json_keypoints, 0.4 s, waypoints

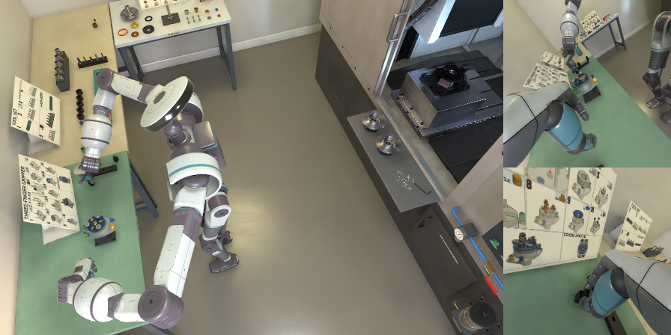R 599 -302 46, -1 0 -100, 71 -70 -1, 3, tips 22 41 153, 24 74 154, 8 54 87. L 542 327 194, 1 0 -100, -6 100 0, 19, tips 22 -31 153, 23 -85 155, 9 -55 93. Base. Camera -76 993 1805, -11 -52 -84, -96 28 -5
{"right": {"points": [600.2, -302.4, 165.6, 590.9, -294.0, 45.7, 607.5, -310.3, 45.5], "thumb": [21.6, 40.7, 152.5], "index": [23.9, 74.4, 154.4], "middle": [8.5, 54.3, 86.8]}, "left": {"points": [541.7, 326.8, 314.2, 541.2, 346.7, 194.3, 543.5, 307.8, 194.2], "thumb": [21.9, -30.5, 153.5], "index": [22.6, -85.3, 154.6], "middle": [8.7, -54.6, 92.6]}, "base": [0.0, 0.0, 0.000]}

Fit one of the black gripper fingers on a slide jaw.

{"right": {"points": [599.7, -293.1, 201.4, 591.4, -286.1, 81.5, 606.2, -299.6, 81.3], "thumb": [22.4, 48.7, 150.3], "index": [24.9, 66.4, 152.4], "middle": [8.5, 54.3, 80.4]}, "left": {"points": [541.6, 326.9, 314.3, 541.1, 346.8, 194.4, 543.5, 307.9, 194.2], "thumb": [22.2, -30.9, 153.4], "index": [22.4, -85.1, 154.5], "middle": [8.6, -54.7, 92.9]}, "base": [0.0, 0.1, 0.000]}
